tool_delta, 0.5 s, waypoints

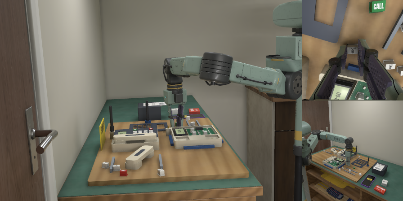R 86 393 1566, 0 100 0, 94 0 33, 20. Base. Camera 436, -1 18 98, 100 5 0

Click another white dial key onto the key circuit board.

R500500500500499501494 B500500500
